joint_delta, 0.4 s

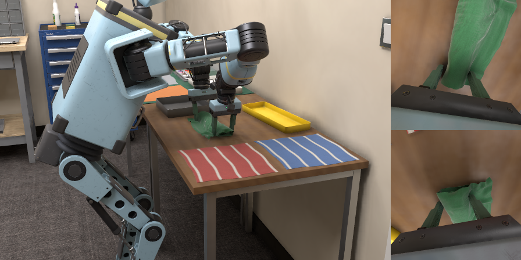R joints 134 25 -128 120 -92 47 -5, 396 -82 797, -2 17 -99, -100 -9 1, 63. L joints 120 35 -113 125 -104 61 8, 379 93 796, 2 -18 -98, -100 -9 0, 60. Torso joints 381. Base. Camera -181 -1614 1381, 27 90 -34, 96 -30 -1

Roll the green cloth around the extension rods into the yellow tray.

R496498495501494495505497 L496498496496498496494497 T503 B500500500
